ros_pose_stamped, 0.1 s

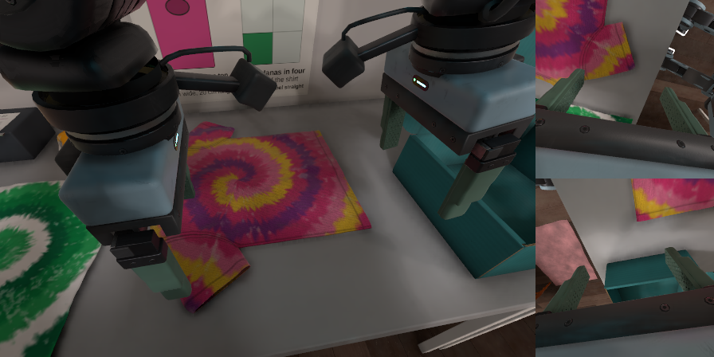R 437 -166 176, 4 -20 -98, 98 19 0, 101. L 373 87 151, 0 -1 -100, -98 -18 0, 101. Base. Head 0 45. Camera 241 0 356, 71 0 -71, 0 -100 0
right_pose: {position: {x: 0.4374, y: -0.1663, z: 0.1761}, orientation: {x: 0.632, y: 0.768, z: -0.068, w: 0.079}}
right_gripper: {position: 0.1010}
left_pose: {position: {x: 0.3729, y: 0.0866, z: 0.1511}, orientation: {x: 0.768, y: -0.640, z: 0.002, w: 0.002}}
left_gripper: {position: 0.1009}
base: {forward: 0.0000, left: 0.0000, turn_left: 0.000}
head: {pan: 0.000, tilt: 0.785}

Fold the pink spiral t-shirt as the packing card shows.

right_pose: {position: {x: 0.4424, y: -0.1652, z: 0.1616}, orientation: {x: 0.632, y: 0.768, z: -0.068, w: 0.079}}
right_gripper: {position: 0.0887}
left_pose: {position: {x: 0.3729, y: 0.0883, z: 0.1397}, orientation: {x: 0.768, y: -0.640, z: 0.002, w: 0.002}}
left_gripper: {position: 0.0902}
base: {forward: 0.0000, left: -0.0003, turn_left: 0.000}
